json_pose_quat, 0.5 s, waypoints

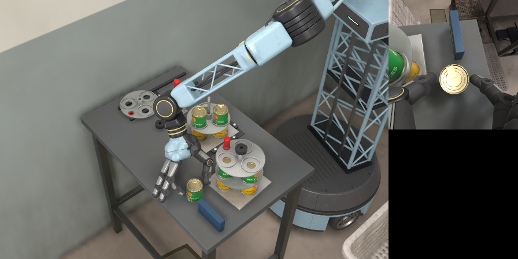R 836 318 56, -6 56 -83, 100 10 0, 65, tips 0 -45 176, 30 124 157, 0 43 178, -30 124 157. Base. Camera 1225 1204 1324, -28 -63 -72, -91 41 0
{"arm": {"position": [0.836, 0.318, 0.056], "rotation": [0.218, -0.642, -0.708, -0.197], "gripper": 0.065, "thumb": [0.000, -0.045, 0.176], "index": [0.030, 0.124, 0.157], "middle": [0.000, 0.043, 0.178], "ring": [-0.030, 0.124, 0.157]}, "base": [0.000, 0.000, 0.000]}

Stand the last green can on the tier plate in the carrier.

{"arm": {"position": [0.837, 0.317, 0.053], "gripper": 0.037, "thumb": [0.000, -0.036, 0.176], "index": [0.030, 0.125, 0.157], "middle": [0.000, 0.033, 0.178]}}
